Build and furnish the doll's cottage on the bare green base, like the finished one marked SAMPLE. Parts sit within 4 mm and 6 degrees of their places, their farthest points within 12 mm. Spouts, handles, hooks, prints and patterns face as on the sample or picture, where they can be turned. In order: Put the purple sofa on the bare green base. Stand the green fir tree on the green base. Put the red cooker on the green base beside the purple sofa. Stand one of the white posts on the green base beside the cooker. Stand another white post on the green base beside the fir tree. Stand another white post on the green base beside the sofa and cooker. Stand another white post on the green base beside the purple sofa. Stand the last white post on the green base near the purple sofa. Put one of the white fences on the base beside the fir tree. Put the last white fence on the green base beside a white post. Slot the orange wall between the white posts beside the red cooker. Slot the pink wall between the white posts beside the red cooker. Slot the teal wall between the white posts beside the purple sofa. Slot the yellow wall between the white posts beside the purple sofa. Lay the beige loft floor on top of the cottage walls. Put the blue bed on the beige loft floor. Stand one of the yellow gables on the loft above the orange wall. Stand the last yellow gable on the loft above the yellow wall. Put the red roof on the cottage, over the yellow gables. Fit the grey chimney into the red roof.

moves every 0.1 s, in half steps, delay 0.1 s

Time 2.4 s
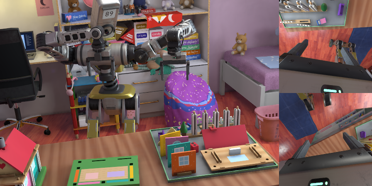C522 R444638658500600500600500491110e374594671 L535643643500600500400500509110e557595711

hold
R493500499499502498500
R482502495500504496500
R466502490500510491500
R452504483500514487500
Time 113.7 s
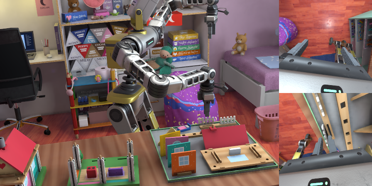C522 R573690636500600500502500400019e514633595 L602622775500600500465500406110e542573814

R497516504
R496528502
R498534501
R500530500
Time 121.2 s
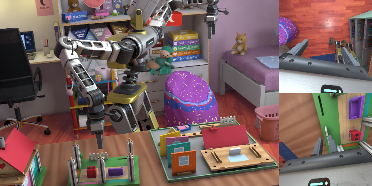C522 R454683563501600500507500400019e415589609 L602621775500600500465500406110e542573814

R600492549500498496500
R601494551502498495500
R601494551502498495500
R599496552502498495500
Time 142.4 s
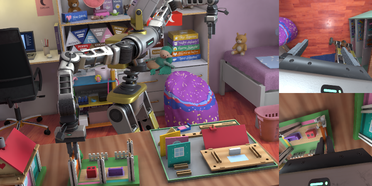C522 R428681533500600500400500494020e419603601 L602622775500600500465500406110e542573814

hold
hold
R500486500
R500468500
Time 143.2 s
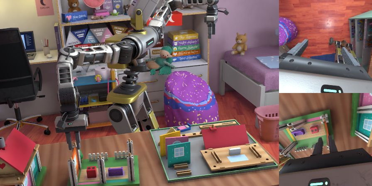C522 R433667534500600500401500487020e418598603 L602622775500600500465500406110e542573814

R584492526500462500500e500498500
R586498527500462500500e505500493
R586500527500462500500e510500488
R586500525502462499500e512502488
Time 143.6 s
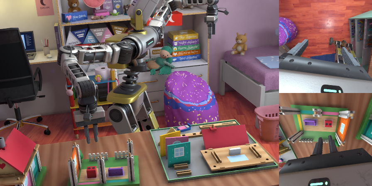C522 R452666540499600500409499459020e419597602 L602622775500600500465500406110e542573814

R586500525501462497500
R585500528500462500500
R586500527500462500500
R586500525502462499500
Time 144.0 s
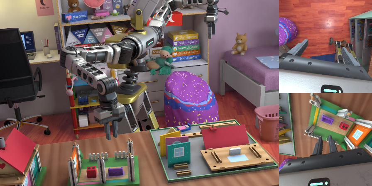C522 R471666545500600500424500435020e423598598 L602622775500600500465500406110e542573814

R584500526502462499500
R585500528500462500500
R586500527499462498500
R586502525500462500500
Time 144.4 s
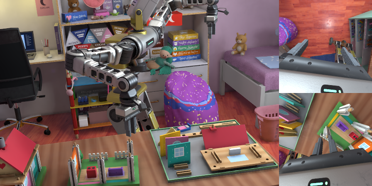C522 R489666551500600500446500416020e430600591 L602622775500600500465500406110e542573814

R584506526500462500500
R584508526500464500500
R584506526500464500500
R586506527502462499500
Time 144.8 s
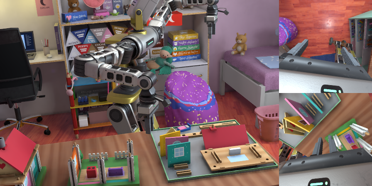C522 R508667557500600500472500404020e442604584 L602622775500600500465500406110e542573814

R584506526502462499500
R580506523499464498500
R572512520499468498500
R561522519500474500500
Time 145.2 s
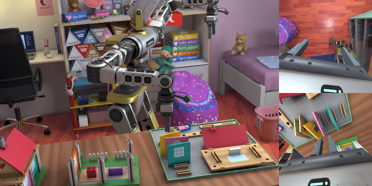C522 R525669562500600500499500400020e455610580 L602622775500600500465500406110e542573814

R540528514500482500500
R521530506
R507524501499496498500
R503512501
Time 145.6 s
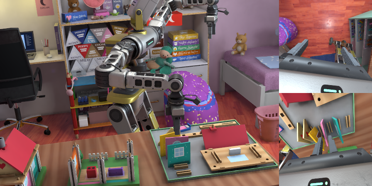C522 R531675564500600500508500400020e461613579 L602622775500600500465500406110e542573814

R500504500500500500500
hold
hold
hold
R497508504
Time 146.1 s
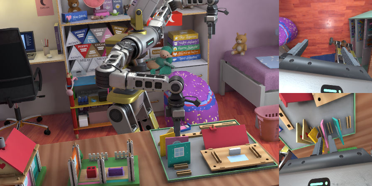C522 R531675564500600500508500400020e461613579 L602622775500600500465500406110e542573814

R495518504
R497532504
R499540503
R500534500
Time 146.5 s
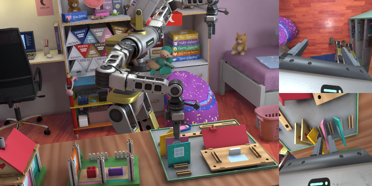C522 R531682565500600500508500400020e461614579 L602622775500600500465500406110e542573814

R499522498
R500512500
R500504500
hold
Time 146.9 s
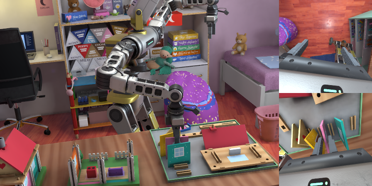C522 R530685565500600500508500400020e461615579 L602622775500600500465500406110e542573814

R500500500500500500480
hold
hold
hold
hold
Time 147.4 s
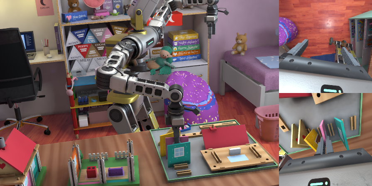C522 R530685565500600500508500400005e461615579 L602622775500600500465500406110e542573814

hold
R500484500
R500464500
R494448496
R482438491
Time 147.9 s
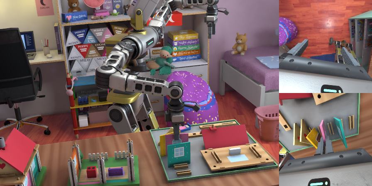C522 R530678564500600500508500400005e460613579 L602622775500600500465500406110e542573814

R462436481
R446436471501502502500
R434438465
R429438463499500503500
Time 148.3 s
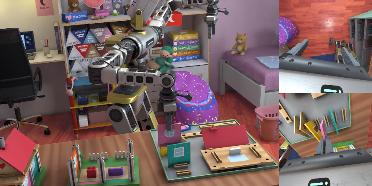C522 R519664559499600500507500400005e451608581 L602622775500600500465500406110e542573814

R426440463
R426440463e457490517
R425444461501500502500e460494517
R423450460e464492518
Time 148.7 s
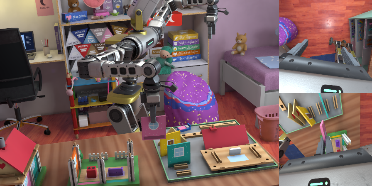C522 R503651550499600500508500400005e441605585 L602622775500600500465500406110e542573814

R417464458499500503500e468492516
R414480455499502503500
R410490453499502503500
R410492453
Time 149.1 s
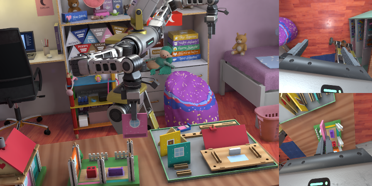C522 R484646541497600500507500400005e433603589 L602622775500600500465500406110e542573814

R410492453499500503500
R410492453
R408492453499500503500
R409492455
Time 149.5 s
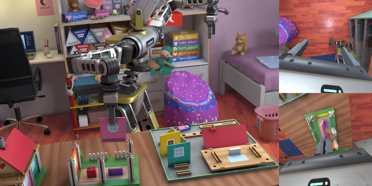C522 R464644531496600500507500400005e430601592 L602622775500600500465500406110e542573814

R414492455499500503500
R419498457e511504490
R437516466499500503500
R455532475
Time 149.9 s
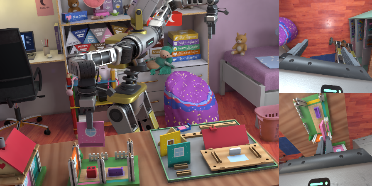C522 R447645522495600500507500400005e431602591 L602622775500600500465500406110e542573814

R475536485
R491532495
R500520500
R500508500
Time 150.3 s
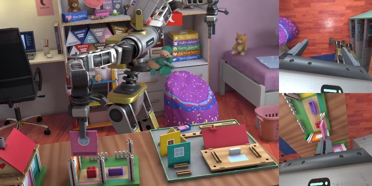C522 R443651520494600500507500400005e431602591 L602622775500600500465500406110e542573814

R500502500
hold
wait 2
R502506499
R502512499501502502500
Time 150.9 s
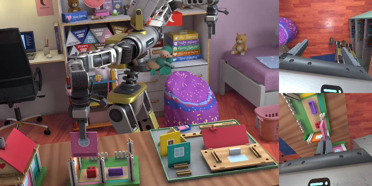C522 R443651520494600500507500400005e431603591 L602622775500600500465500406110e542573814

R502512499
R502510499500500500500
R502506499
R503504501
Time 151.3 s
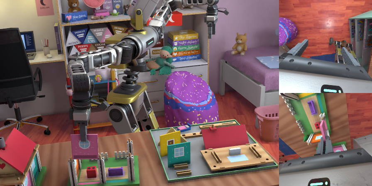C522 R444654520494600500506500400005e431603590 L602622775500600500465500406110e542573814

R500506500500500496500
R496508500501500493500
hold
R500500500499500498500
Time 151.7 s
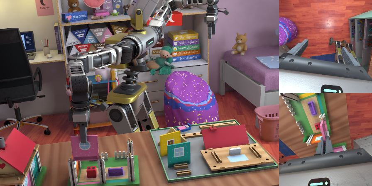C522 R444655520497600500506500400005e431603591 L602622775500600500465500406110e542573814

R500500500
R500500500
R500502500
R497512499501500497500
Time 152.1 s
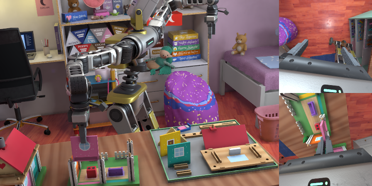C522 R443656520497600500506500400005e431603591 L602622775500600500465500406110e542573814

R496526500502500495500
R496542500500500496500
R498556501
R501564502
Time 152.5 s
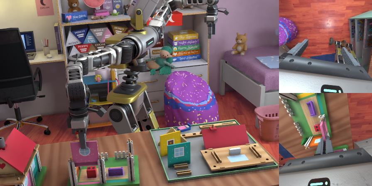C522 R443664520500600500506500400005e430604591 L602622775500600500465500406110e542573814

R500568500
R500562500e507518492
R500552500
R500536500
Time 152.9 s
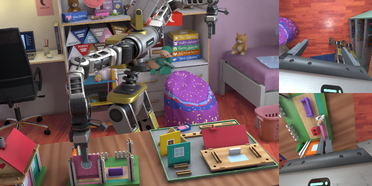C522 R443678520500600500506500400005e432608590 L602622775500600500465500406110e542573814

R500522500
R500510500
hold
hold
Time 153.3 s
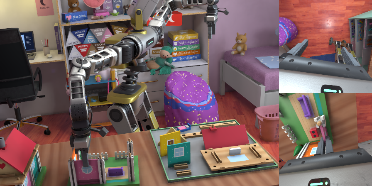C522 R443681520500600500506500400005e433608589 L602622775500600500465500406110e542573814

R500502500
hold
hold
hold
R500500500
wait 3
R500500500500500500515
hold
hold
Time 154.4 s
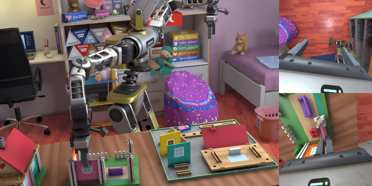C522 R443681520500600500506500400020e433608589 L602622775500600500465500406110e542573814

R500490500
R500472500
R508452503
R517432507
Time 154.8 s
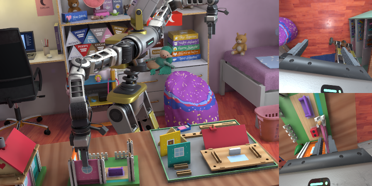C522 R443678520500600500506500400020e432607590 L602622775500600500465500406110e542573814

R543440515500498500500
R575466526501494502500
R598488532501494502500
R604498536502494499500e508506494
